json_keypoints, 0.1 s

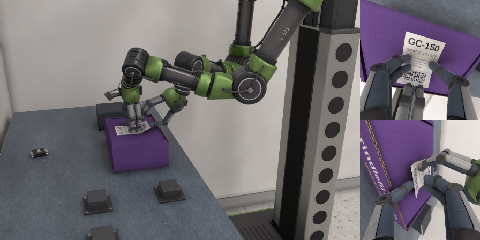R 526 -5 117, 83 1 -56, 56 0 83, 19, tips 0 -21 146, 12 16 147, -12 15 147. L 581 -6 105, 1 0 -100, 18 -98 0, 34, tips 0 26 145, 12 -26 146, -12 -25 147. Base. Camera 758 1224 594, -25 -90 -36, -96 27 0
{"right": {"points": [426.0, -5.6, 184.1, 515.0, -4.9, 101.4, 536.5, -4.8, 133.6], "thumb": [0.0, -20.5, 146.2], "index": [11.5, 15.6, 146.6], "middle": [-11.5, 14.9, 146.7]}, "left": {"points": [580.4, -5.6, 225.4, 586.2, -32.5, 105.4, 576.6, 21.0, 105.3], "thumb": [0.0, 26.2, 145.3], "index": [11.5, -25.6, 146.4], "middle": [-11.5, -24.9, 146.6]}, "base": [0.0, 0.0, 0.000]}

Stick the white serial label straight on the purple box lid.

{"right": {"points": [418.0, -5.0, 185.7, 507.7, -4.3, 104.2, 527.4, -4.2, 133.4], "thumb": [0.0, -16.5, 144.2], "index": [11.5, 15.7, 147.0], "middle": [-11.5, 14.8, 146.9]}, "left": {"points": [579.9, -5.1, 219.0, 584.5, -31.6, 99.0, 575.1, 21.3, 99.0], "thumb": [0.0, 25.7, 145.5], "index": [11.5, -24.7, 147.0], "middle": [-11.5, -25.3, 146.7]}, "base": [-0.1, 0.0, 0.000]}
